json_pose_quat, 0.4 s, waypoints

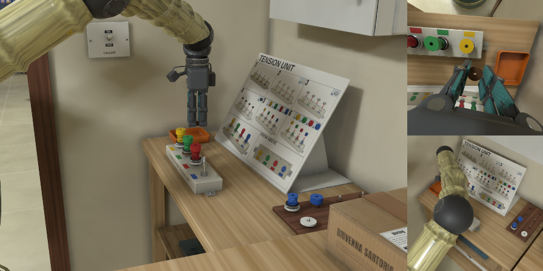R 622 366 67, 0 0 -100, -15 99 0, 27. Camera 701 -866 443, -5 94 -33, 100 5 0
{"arm": {"position": [0.622, 0.366, 0.067], "rotation": [0.001, 0.077, -0.997, 0.001], "gripper": 0.027}}

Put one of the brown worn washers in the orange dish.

{"arm": {"position": [0.613, 0.436, 0.039], "rotation": [-0.002, 0.034, -0.999, -0.001], "gripper": 0.025}}
